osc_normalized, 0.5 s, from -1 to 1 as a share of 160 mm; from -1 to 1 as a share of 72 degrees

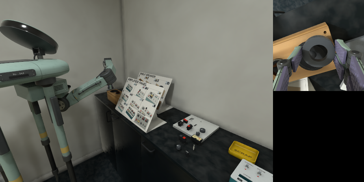R 708 -1 142, 0 -1 -100, 68 73 -1, 56. Base. Camera -205 -878 509, 80 50 -32, 52 -85 -2

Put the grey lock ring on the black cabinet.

[0.101, 0.532, -0.152, 0.003, 0.000, -0.278, 0.21, 0.000, 0.000, 0.000]
